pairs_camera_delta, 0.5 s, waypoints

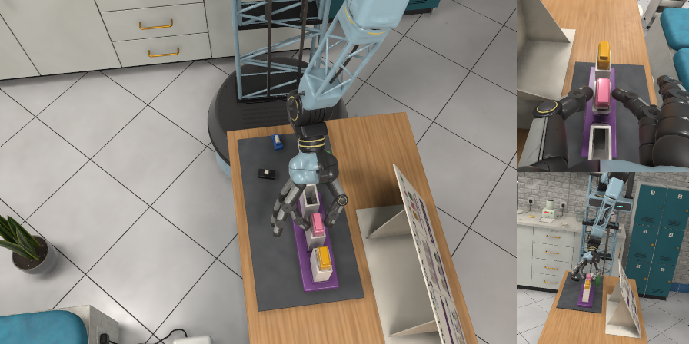R 140 116 1154, 9 96 28, -99 11 -5, 32, tips 0 -29 175, 30 99 174, 0 26 178, -30 99 174. Camera 1229, -1 -45 -89

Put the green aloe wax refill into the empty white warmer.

position x=+0 y=-15 z=-18 rotation rx=-0.4 ry=+0.9 rz=-0.2 grip=+10 thumb thumb_x=+0 thumb_y=-5 thumb_z=+0 index index_x=+0 index_y=+25 index_z=-17 middle middle_x=+0 middle_y=+5 middle_z=+0 ring ring_x=+0 ring_y=+24 ring_z=-16
